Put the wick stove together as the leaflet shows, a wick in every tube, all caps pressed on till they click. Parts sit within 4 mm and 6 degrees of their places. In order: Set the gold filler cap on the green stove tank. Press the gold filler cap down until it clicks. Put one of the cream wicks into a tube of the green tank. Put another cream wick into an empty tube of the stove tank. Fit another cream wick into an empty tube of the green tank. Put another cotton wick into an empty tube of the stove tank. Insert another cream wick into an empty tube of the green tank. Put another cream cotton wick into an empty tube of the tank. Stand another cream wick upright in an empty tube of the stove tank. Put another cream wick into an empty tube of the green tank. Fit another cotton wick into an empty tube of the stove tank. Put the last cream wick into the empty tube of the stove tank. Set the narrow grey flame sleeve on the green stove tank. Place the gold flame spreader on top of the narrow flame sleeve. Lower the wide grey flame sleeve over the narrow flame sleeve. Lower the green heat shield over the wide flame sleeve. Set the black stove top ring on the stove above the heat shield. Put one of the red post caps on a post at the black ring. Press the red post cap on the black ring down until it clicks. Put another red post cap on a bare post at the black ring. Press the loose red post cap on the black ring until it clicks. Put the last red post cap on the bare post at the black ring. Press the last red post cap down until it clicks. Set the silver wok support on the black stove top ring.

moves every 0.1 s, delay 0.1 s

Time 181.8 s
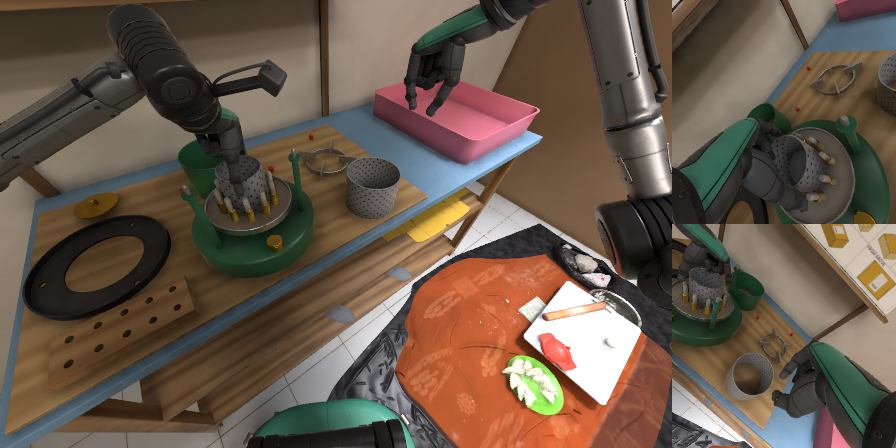C549 R536545357501600499428501570009t515530624i515564626m507544574r490540566l478539559e592552292 L455567341501600498523498403068t515510623i515398624m506457574r490460565l479461559e394546272 E494540

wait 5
L501499501
L501494501
L501487501
L501482501
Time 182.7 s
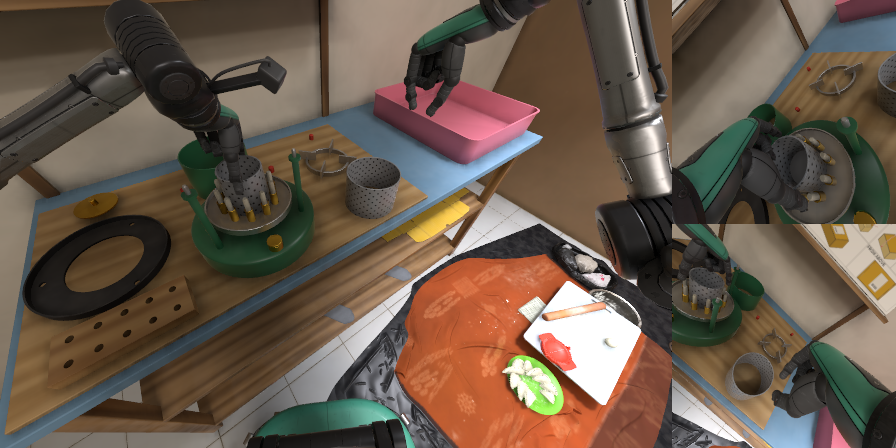C549 R536545357501600499428501570009t515530624i515564626m507544574r490540566l478539559e592552292 L455564341501600498523498403068t515510623i515398624m506457574r490460566l479461559e394545273 E494540

L501482501
L501488501
hold
hold
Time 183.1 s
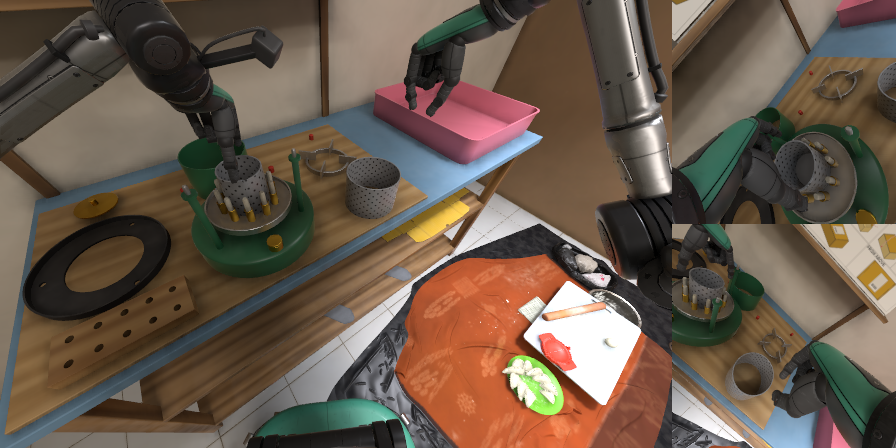C549 R536545357501600499428501570009t515530624i515564626m507544574r490540566l478539559e592552292 L455560341501600498523498403068t515510623i515398624m506457574r490460566l479461559e395543274 E494540

L501500501
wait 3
E501500
E514493
E540480
E569465
